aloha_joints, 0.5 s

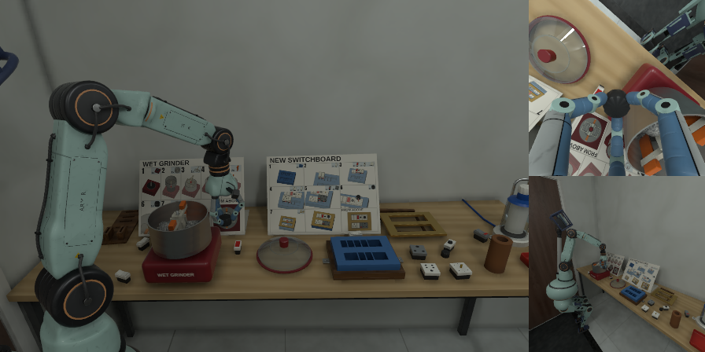R joints 30 4 108 6 58 -137, 357 -197 197, -1 0 -100, -26 97 0, 32, tips 0 -24 145, 21 12 146, -21 13 146. Torso joints 161. Base. Camera -480 -523 724, 89 21 -41, 20 -98 -5
[0.515, 0.078, 1.881, 0.111, 1.020, -2.399, 0.23, 0.000, -0.024, 0.145, 0.021, 0.012, 0.146, -0.021, 0.013, 0.146, 0.161, 0.000, 0.000, 0.000]

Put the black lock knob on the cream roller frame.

[0.317, -0.093, 1.839, 0.068, 1.217, -2.709, 0.13, 0.000, -0.001, 0.133, -0.010, -0.005, 0.127, 0.007, -0.005, 0.128, 0.161, 0.000, 0.000, 0.000]
